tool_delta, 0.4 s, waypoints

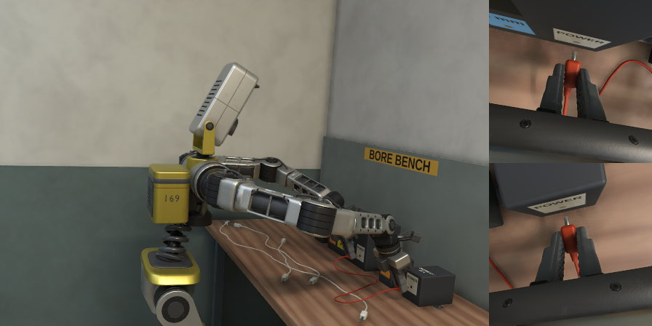R 492 507 1290, 41 90 14, 31 0 -95, 15. L 404 506 1556, 40 91 13, 31 0 -95, 15. Base. Camera 560, 1 13 99, 100 -6 0

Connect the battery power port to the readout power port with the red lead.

R515499508500504500485 L515499507499501500485 B500500500
